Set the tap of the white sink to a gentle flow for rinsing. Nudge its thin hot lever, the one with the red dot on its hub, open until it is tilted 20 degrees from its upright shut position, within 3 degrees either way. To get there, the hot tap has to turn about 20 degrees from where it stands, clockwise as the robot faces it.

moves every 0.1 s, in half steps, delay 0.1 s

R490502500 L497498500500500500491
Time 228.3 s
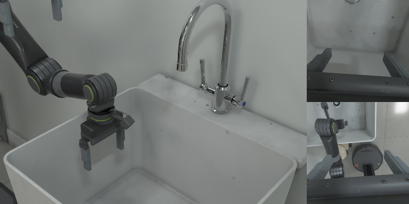C532 R441589468500600500433500425110e372560478 L471690484500600500433500426110e424655537

L508488503500496497500
L525472510497490493481
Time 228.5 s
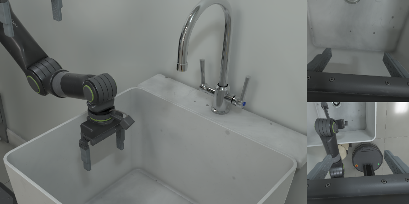C532 R441589468500600500433500425110e372560478 L471690484500600500433500425110e424655537

L543454518495484489500
R489500502 L559440524495478487475
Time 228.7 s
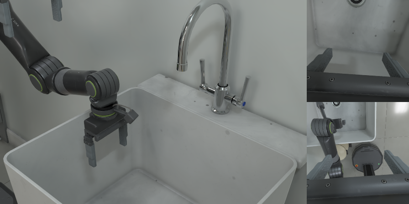C532 R441589468500600500433500425110e372560478 L475686485503600499437501422099e425654537

L564432530494476484500
L565428533493474483491
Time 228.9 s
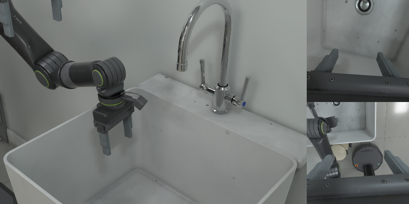C532 R441589468500600500433500425110e372560478 L482680488509600497445503417082e429651539

L562426536493474483500
L560424540494474484491
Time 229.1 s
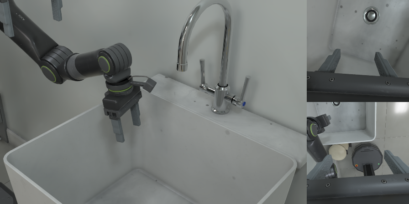C532 R441589468500600500433500425110e372560478 L490672492516599496453504412073e433648542

L556428542494472484500
L553432542494472481491
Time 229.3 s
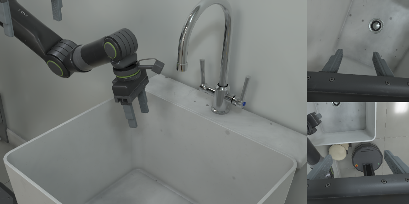C532 R441589468500600500433500425110e372560478 L497664497522597495463504407064e437644545

L549438542495472479500
L545444541495472479490
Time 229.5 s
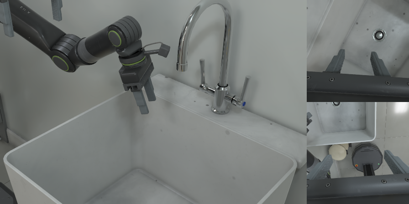C532 R441589468500600500433500425110e372560478 L503657501530595496473504404055e440641548

L540452540495472479500
L537456538496474478496
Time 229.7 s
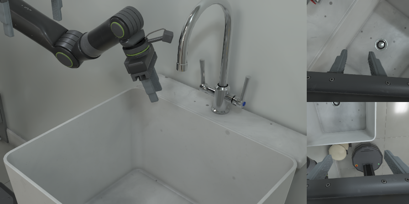C532 R441589468500600500433500425110e372560478 L508651506537593498484504401044e442639550

L535462537496474478500
L535466534494474477500
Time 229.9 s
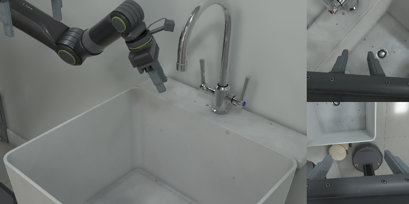C532 R441589468500600500433500425110e372560478 L512647510545589500494503400040e444638553

L533472533494474477500
L533476530494474477500
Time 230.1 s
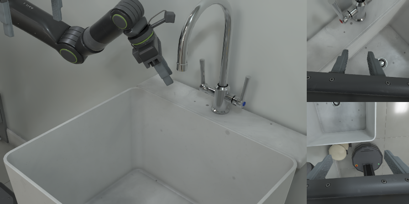C532 R441589468500600500433500425110e372560478 L516643514552585503505501400040e444637555

L534478528494476477500
L536480525496476475500
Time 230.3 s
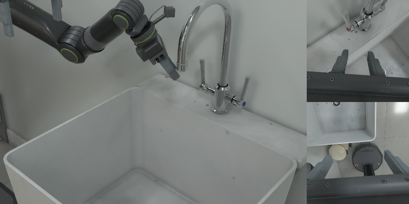C532 R441589468500600500433500425110e372560478 L520641517559580507515498401040e445638556

L533484523494478477500
L531488519493482478500
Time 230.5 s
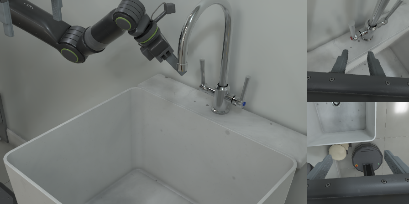C532 R441589468500600500433500425110e372560478 L525639520565575511523494403040e445638557

L526492516495486482500
L516494509498490489500
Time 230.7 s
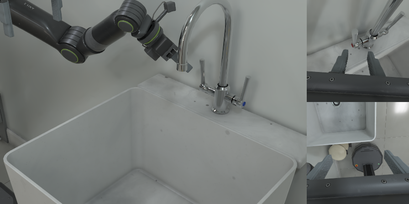C532 R441589468500600500433500425110e372560478 L528639522570570514529490405040e445638557

L507496505499494494500
hold
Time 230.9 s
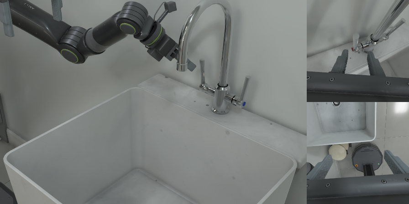C532 R441589468500600500433500425110e372560478 L530638523572568515531488406040e445638557

hold
hold
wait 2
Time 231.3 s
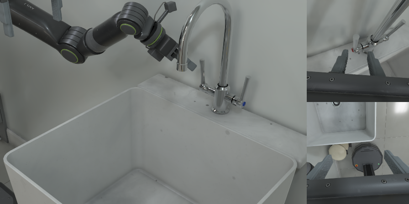C532 R441589468500600500433500425110e372560478 L530638523572568516532488406040e445638557

L494494501
L493494500
hold
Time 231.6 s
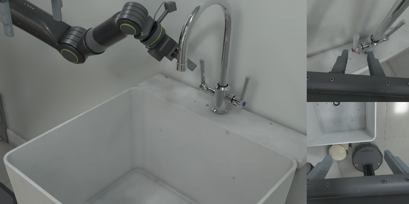C532 R441589468500600500433500425110e372560478 L530638523572568516532488406040e445638557

hold
hold
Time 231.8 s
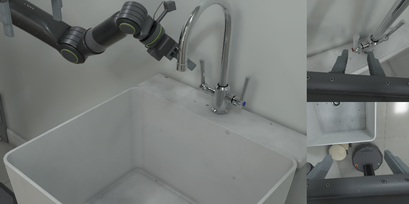C532 R441589468500600500433500425110e372560478 L530638523572568516532488406040e444639557

L516508511
L537518521498500499500
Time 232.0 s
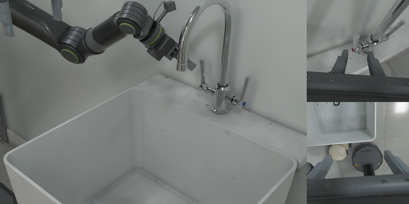C532 R441589468500600500433500425110e372560478 L530638523572568516532488406040e444639557

L547522523
L547520516498500499492
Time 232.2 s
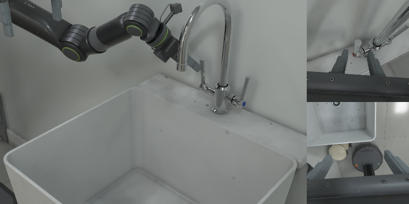C532 R441589468500600500433500425110e372560478 L535641526572568516532488406040e445638559

L536514511
L520506507
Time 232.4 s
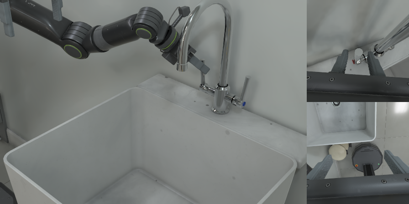C532 R441589468500600500433500425110e372560478 L541644527572568515532487406040e446635559

L506500502
hold
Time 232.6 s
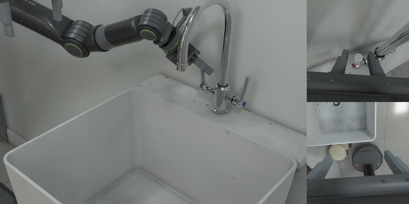C532 R441589468500600500433500425110e372560478 L543644528572568515532487406040e447634559

L497496500500500500492
hold
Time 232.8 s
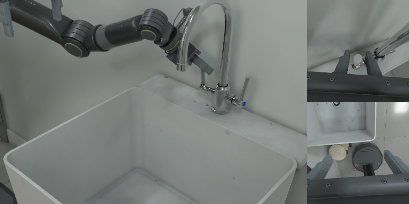C532 R441589468500600500433500425110e372560478 L543644528572568515532487406026e447634559

L496498502500500500492
L494498501
